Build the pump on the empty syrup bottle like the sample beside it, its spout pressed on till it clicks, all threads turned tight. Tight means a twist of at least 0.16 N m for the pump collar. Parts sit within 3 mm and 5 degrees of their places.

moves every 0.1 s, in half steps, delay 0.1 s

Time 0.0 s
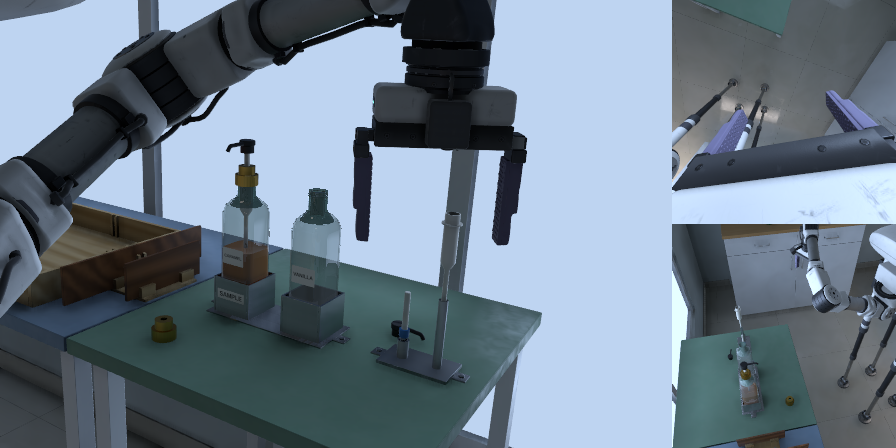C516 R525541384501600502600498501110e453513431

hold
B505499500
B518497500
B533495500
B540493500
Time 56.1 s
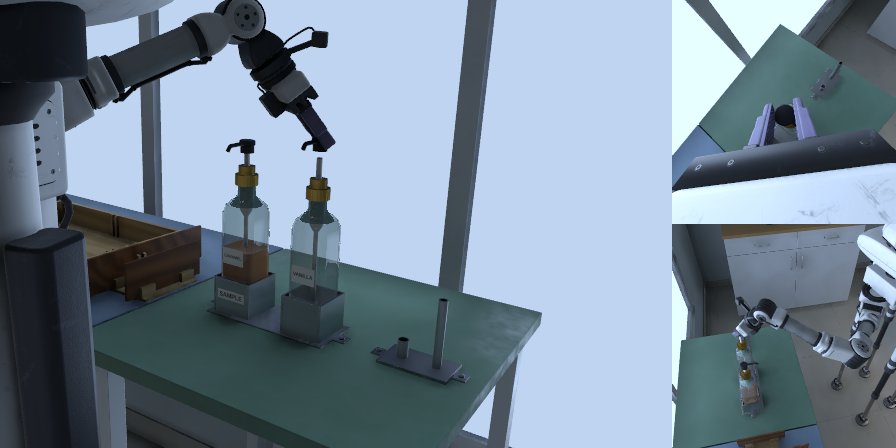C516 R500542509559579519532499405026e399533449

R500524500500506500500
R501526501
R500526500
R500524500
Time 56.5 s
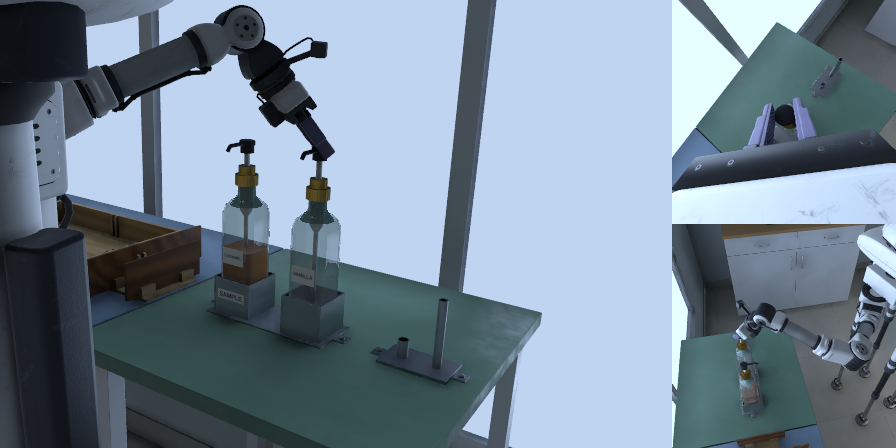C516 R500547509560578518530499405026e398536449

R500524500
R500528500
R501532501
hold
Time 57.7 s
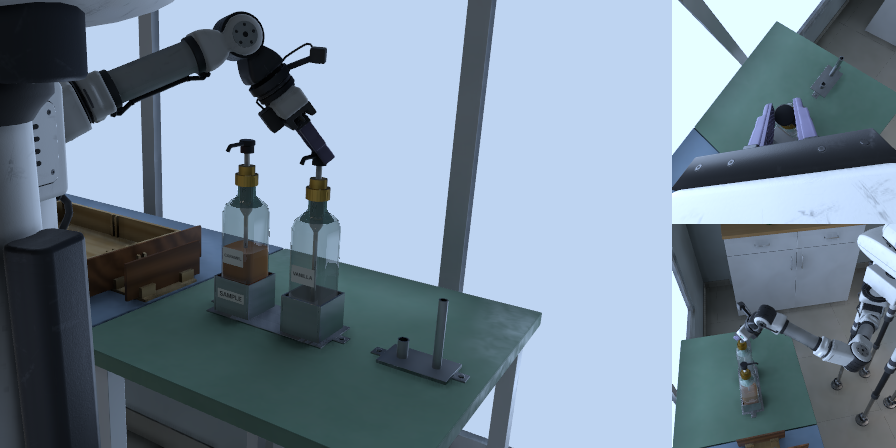C516 R500547509560578518530499405026e398536449

R500502500500500500518
hold
hold
hold
R500500500
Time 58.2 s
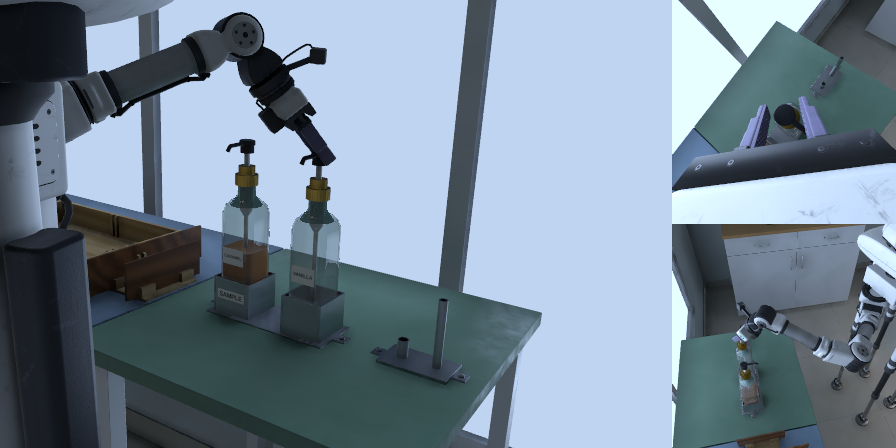C516 R500547509560578518530499405044e397536449

hold
R500492500
R500480500
R499460499500500500540
R494442497500500500540
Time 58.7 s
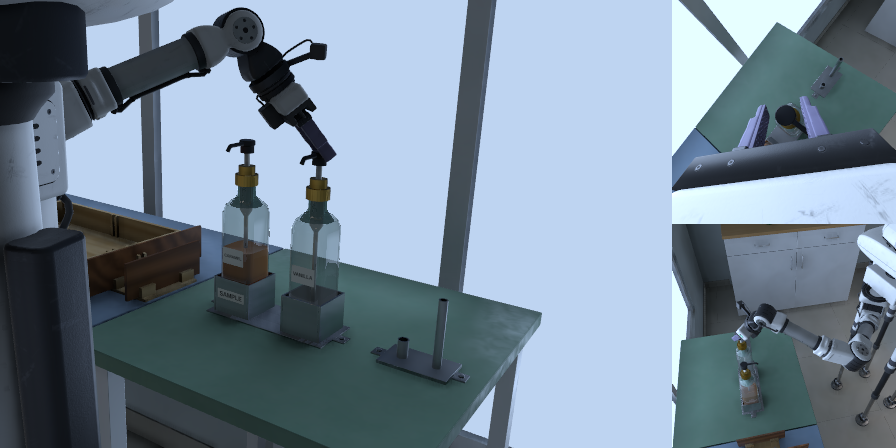C516 R500542509560578518530499405045e398534449

R485426495500500500540
R471416492500500500534
R462418488
R461428487
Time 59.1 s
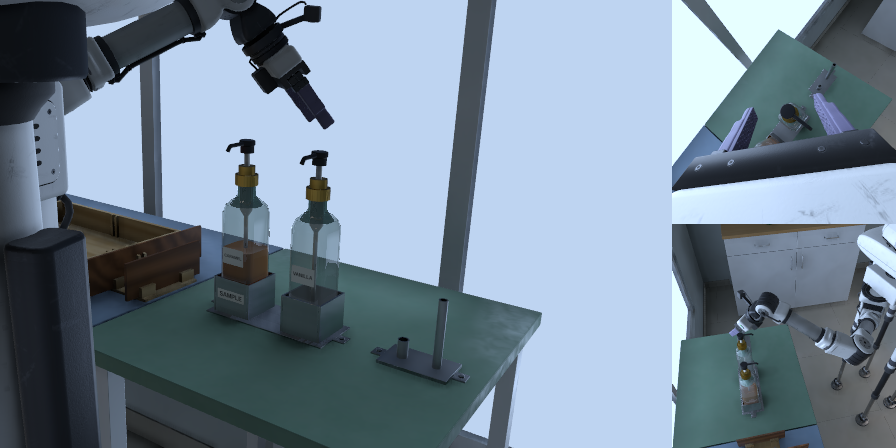C516 R494526507560578518530499405085e399526447

R468444489
R476460492
R486474497
R493490498
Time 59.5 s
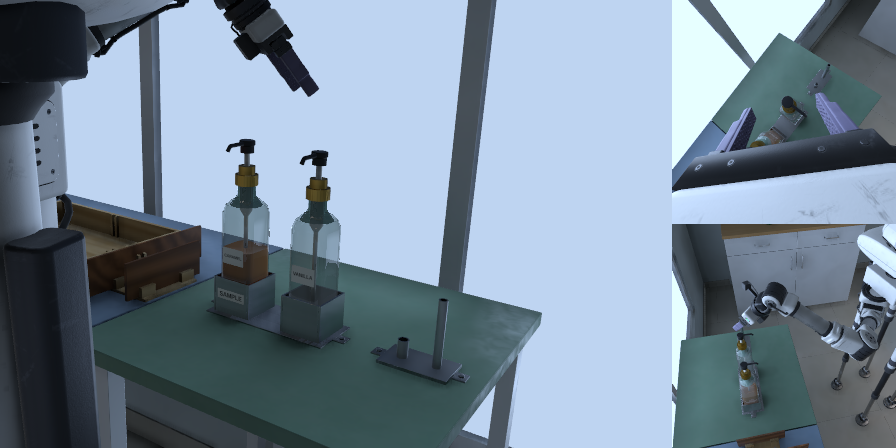C516 R490519506560578518530499405085e398522445

hold
hold
hold
hold
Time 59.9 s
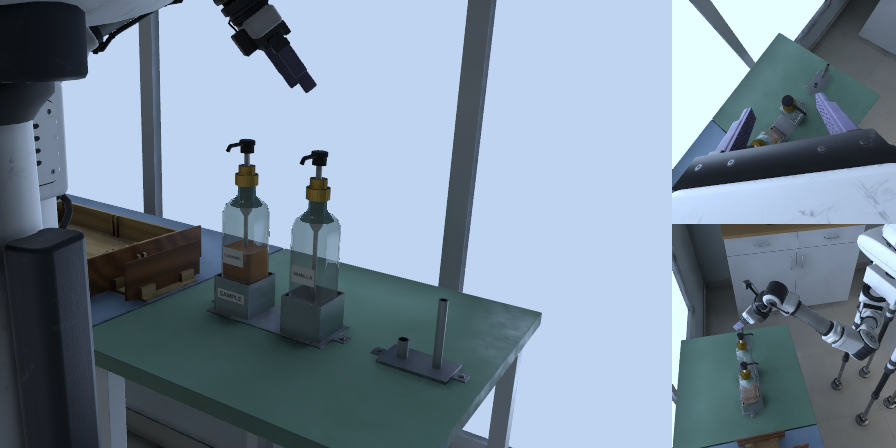C516 R490519506560578518530499405085e397522445

hold
hold
hold
hold
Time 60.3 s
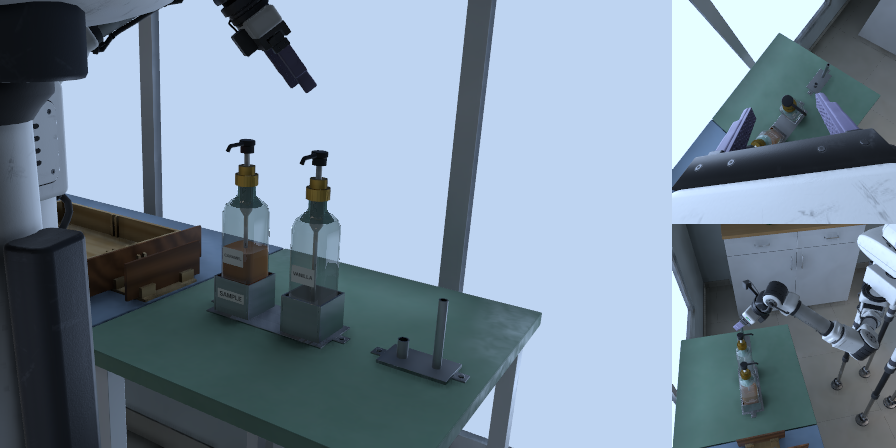C516 R490519506560578518530499405085e398522445

done
